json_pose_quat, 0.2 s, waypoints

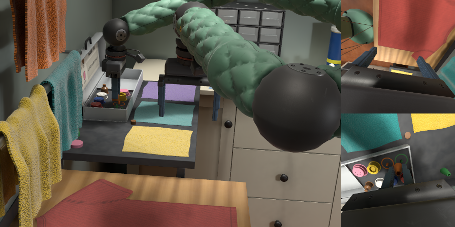R 893 -391 87, 0 0 -100, 0 100 0, 23. L 620 160 252, 0 0 -100, 100 0 0, 110. Base. Camera 562 1331 708, 8 -93 -37, -99 -10 4
{"right": {"position": [0.893, -0.391, 0.087], "rotation": [0.001, -0.001, 1.000, 0.002], "gripper": 0.023}, "left": {"position": [0.620, 0.160, 0.252], "rotation": [0.001, -0.707, -0.707, 0.001], "gripper": 0.110}, "base": [0.000, 0.000, 0.000]}

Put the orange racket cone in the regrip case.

{"right": {"position": [0.889, -0.413, 0.086], "rotation": [0.000, -0.001, 1.000, 0.000], "gripper": 0.020}}
